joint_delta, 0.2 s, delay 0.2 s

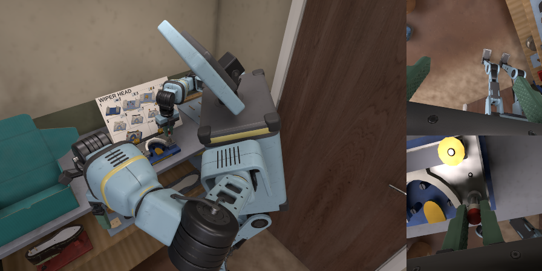R joints 79 58 -65 136 80 -101 122, 332 -240 973, 0 0 -100, -75 -66 1, 17. L joints -5 123 38 114 123 -88 41, 384 340 1185, 0 0 -100, 0 -100 0, 110. Torso joints 474. Base. Camera 136 720 1770, 1 -77 -64, -100 -4 3

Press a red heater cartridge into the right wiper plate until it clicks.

R486501492497480510496483 B500500500
